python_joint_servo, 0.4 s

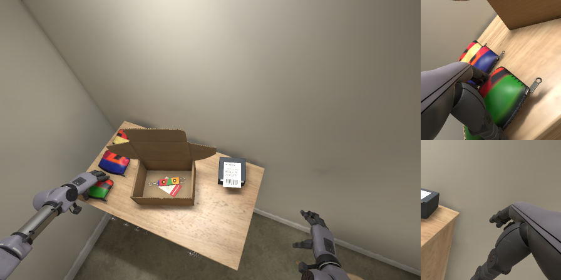R joints -17 5 109 21 -38 3, 438 -242 975, 29 30 -91, 96 -8 28, 96, tips 15 -12 123, 26 105 124, 5 106 125, -16 106 122, -40 102 103. L joints -18 45 71 72 -21 -43, 321 612 864, 6 15 -99, -99 13 -4, 96, tips 11 10 123, 26 -110 122, 5 -104 127, -16 -104 122, -37 -89 109. Torso joints 746. Base. Camera 224 24 1765, 49 18 -85, 35 -94 0
right.servo_j([-0.293, 0.088, 1.910, 0.363, -0.666, 0.044])
right.gripper.move(0.096)
right.move_thumb(0.015, -0.012, 0.123)
right.move_index(0.026, 0.105, 0.124)
right.move_middle(0.005, 0.106, 0.125)
right.move_ring(-0.016, 0.106, 0.122)
right.move_little(-0.040, 0.102, 0.103)
left.servo_j([-0.314, 0.784, 1.240, 1.264, -0.366, -0.748])
left.gripper.move(0.096)
left.move_thumb(0.011, 0.010, 0.123)
left.move_index(0.026, -0.110, 0.122)
left.move_middle(0.005, -0.104, 0.127)
left.move_ring(-0.016, -0.104, 0.122)
left.move_little(-0.037, -0.089, 0.109)
torso.move(0.746)
base.move(0.000, 0.000, 0.000)

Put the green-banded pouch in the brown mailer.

left.servo_j([-0.312, 0.783, 1.239, 1.263, -0.366, -0.749])
left.gripper.move(0.082)
left.move_thumb(0.014, -0.011, 0.127)
left.move_index(0.026, -0.107, 0.124)
left.move_middle(0.005, -0.094, 0.128)
left.move_ring(-0.015, -0.093, 0.124)
left.move_little(-0.038, -0.090, 0.109)
